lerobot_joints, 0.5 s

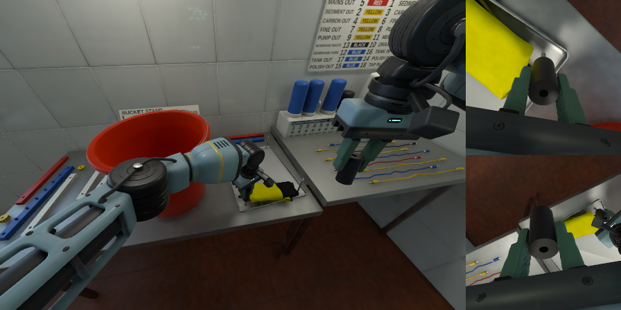R joints 135 51 -83 114 -67 106 -109, 404 -231 404, 0 0 -100, 6 100 0, 29. L joints 102 -7 -99 49 87 -78 92, 562 -55 91, 0 0 -100, -58 82 0, 29. Torso joints 442. Base. Head 0 40. Camera 179 0 614, 77 0 -64, 0 -100 0
{"right_j1.pos": 134.5, "right_j2.pos": 50.8, "right_j3.pos": -82.9, "right_j4.pos": 114.4, "right_j5.pos": -66.6, "right_j6.pos": 105.7, "right_j7.pos": -108.7, "right_grip.pos": 27, "left_j1.pos": 102.4, "left_j2.pos": -7.3, "left_j3.pos": -98.7, "left_j4.pos": 48.5, "left_j5.pos": 87.3, "left_j6.pos": -77.8, "left_j7.pos": 92.2, "left_grip.pos": 26, "t1.pos": 441.7, "forward.pos": 0.0, "left.pos": 0.0, "turn_left.pos": 0.0, "pan.pos": 0.1, "tilt.pos": 39.9}

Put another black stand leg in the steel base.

{"right_j1.pos": 134.6, "right_j2.pos": 50.8, "right_j3.pos": -82.9, "right_j4.pos": 114.4, "right_j5.pos": -66.6, "right_j6.pos": 105.7, "right_j7.pos": -108.7, "right_grip.pos": 18, "left_j1.pos": 97.0, "left_j2.pos": -10.3, "left_j3.pos": -99.4, "left_j4.pos": 40.9, "left_j5.pos": 84.7, "left_j6.pos": -74.2, "left_j7.pos": 88.4, "left_grip.pos": 39, "t1.pos": 441.8, "forward.pos": 0.1, "left.pos": 0.1, "turn_left.pos": 0.0, "pan.pos": 0.1, "tilt.pos": 39.9}
